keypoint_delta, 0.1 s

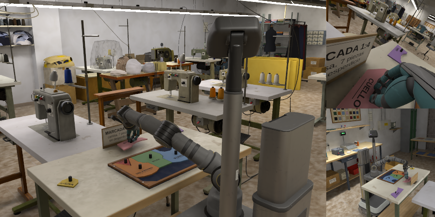R -173 542 1467, -26 95 19, 61 0 80, 8, tips 13 28 105, 18 49 103, 3 48 102. Base. Camera 1428, 0 25 97, 100 1 0

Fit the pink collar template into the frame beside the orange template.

R498483502509501503499501491t500507498i500496499m501496498 B500500500
